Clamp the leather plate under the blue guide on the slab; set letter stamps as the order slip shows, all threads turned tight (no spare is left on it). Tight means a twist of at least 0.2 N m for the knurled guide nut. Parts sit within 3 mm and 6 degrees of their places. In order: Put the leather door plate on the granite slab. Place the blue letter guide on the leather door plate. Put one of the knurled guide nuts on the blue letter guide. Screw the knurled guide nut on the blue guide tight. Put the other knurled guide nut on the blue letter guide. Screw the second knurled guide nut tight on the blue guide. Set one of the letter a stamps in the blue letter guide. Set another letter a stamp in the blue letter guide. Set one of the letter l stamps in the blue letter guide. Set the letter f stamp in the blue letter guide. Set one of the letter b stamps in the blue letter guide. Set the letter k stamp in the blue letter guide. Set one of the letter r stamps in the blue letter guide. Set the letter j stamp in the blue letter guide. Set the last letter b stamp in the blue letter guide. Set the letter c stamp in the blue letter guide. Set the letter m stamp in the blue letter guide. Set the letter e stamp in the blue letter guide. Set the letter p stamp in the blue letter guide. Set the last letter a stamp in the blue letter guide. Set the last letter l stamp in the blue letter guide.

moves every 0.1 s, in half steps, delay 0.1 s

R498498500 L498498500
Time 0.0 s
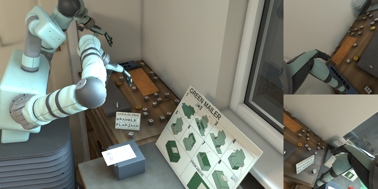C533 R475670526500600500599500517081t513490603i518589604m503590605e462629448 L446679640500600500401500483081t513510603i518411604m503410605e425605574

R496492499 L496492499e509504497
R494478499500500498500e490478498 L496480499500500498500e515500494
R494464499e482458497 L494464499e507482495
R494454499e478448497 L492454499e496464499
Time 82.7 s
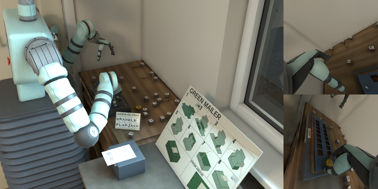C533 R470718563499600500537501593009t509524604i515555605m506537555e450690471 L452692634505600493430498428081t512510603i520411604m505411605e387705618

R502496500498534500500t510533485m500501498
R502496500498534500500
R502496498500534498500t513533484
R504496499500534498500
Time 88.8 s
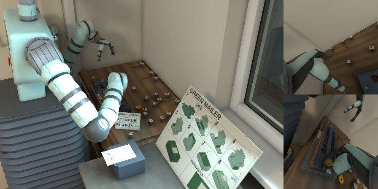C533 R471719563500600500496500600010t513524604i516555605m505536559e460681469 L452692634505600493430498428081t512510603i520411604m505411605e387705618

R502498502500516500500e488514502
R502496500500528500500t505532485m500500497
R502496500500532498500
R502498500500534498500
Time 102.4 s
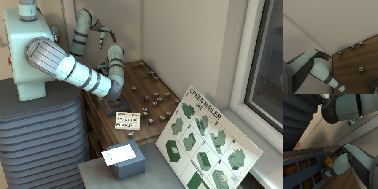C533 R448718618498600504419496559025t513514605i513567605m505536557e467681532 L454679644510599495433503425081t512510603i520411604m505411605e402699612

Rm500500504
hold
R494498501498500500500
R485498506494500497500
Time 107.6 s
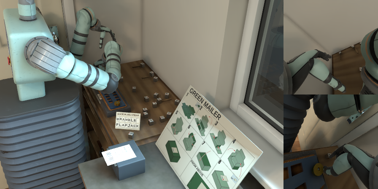C533 R444718625500600500419500559018t511521604i513567605m505536562e464678542 L454679645510599495433503425081t512510603i520411604m505411605e402699613

R495498457t498490500
R472496469t501493500
R463496490t503496501
R462498510t504499501
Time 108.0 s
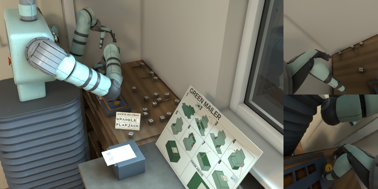C533 R442718618500600501419500559032t507507604i513567605m505536562e466681535 L454679644510599496433503425081t512510603i520411604m505411605e402699612

R470498526t504503501
R486498536t502508500
R506498537t498511500
R525496532t493512500
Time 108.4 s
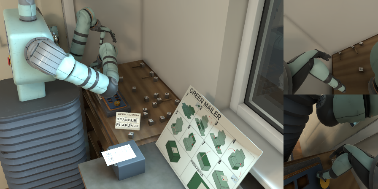C533 R437718623500600500420500559036t523503604i513567605m505536562e463681539 L454679644510599496433503425081t512510603i520411604m505411605e402699612

R538496518t489510500
R543498497t486502500
R536502475t486494500
R516500460t488487501
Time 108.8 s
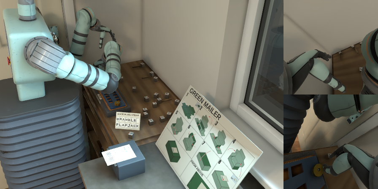C533 R444717625500600500419500559014t514525602i513567605m505536562e464678541 L454679645510599495433503425081t512510603i520411604m505411605e402699613

R502500460t494485501
R498498475t500488501
Rt503492501
Rt506499501
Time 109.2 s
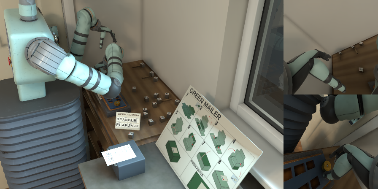C533 R445718619500600500419500559029t506510604i513567605m505536562e466680535 L454679644510599496433503425081t512510603i520411604m505411605e402699612

Rt506502501
hold
Rt503502500
hold
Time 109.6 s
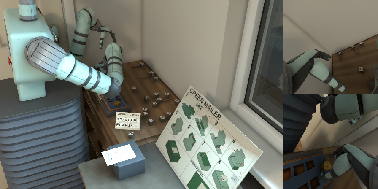C533 R445718619500600500419500559029t511510605i513567605m505536562e466680535 L454679644510599495433503425081t512510603i520411604m505411605e402699612

hold
R483498493
R465500488
R462498500
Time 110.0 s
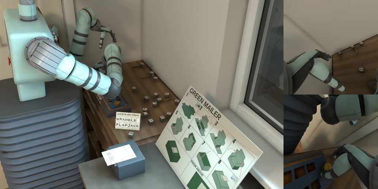C533 R443718618500600500419500559030t512509604i513567605m505536562e466680535 L454679644510599495433503425081t512510603i520411604m505411605e402699612

R465498517t500503500
R481498531t499504500
R496496538t497506500
R517496533t493506500
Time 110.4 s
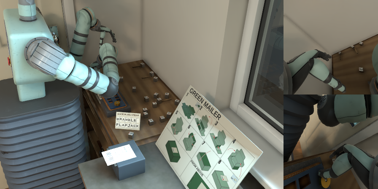C533 R437718622500600500419500559030t520509605i513567605m505536562e464681538 L454679644510599496433503425081t512510603i520411604m505411605e402699612

R535498522t491503500
R542500501t490498500
R538500480t493494500
R518498464t496494500e509514469
